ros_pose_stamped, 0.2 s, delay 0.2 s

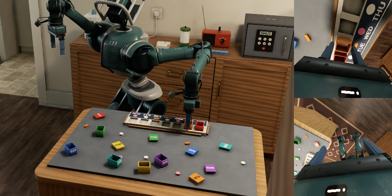R 415 31 296, 0 0 -100, 0 -100 0, 110. L 34 615 59, 0 1 -100, -71 -70 0, 54. Base. Camera 1060 1808 905, -50 -75 -43, -84 54 3
right_pose: {position: {x: 0.4153, y: 0.0311, z: 0.2959}, orientation: {x: -1.000, y: 0.000, z: 0.000, w: 0.000}}
right_gripper: {position: 0.1100}
left_pose: {position: {x: 0.0344, y: 0.6153, z: 0.0594}, orientation: {x: -0.923, y: 0.384, z: 0.004, w: 0.004}}
left_gripper: {position: 0.0541}
base: {forward: 0.0000, left: 0.0000, turn_left: 0.000}

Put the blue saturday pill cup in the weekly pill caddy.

left_pose: {position: {x: 0.0507, y: 0.6120, z: 0.0807}, orientation: {x: -0.928, y: 0.372, z: 0.004, w: 0.004}}
left_gripper: {position: 0.0581}
base: {forward: -0.0002, left: 0.0001, turn_left: 0.000}
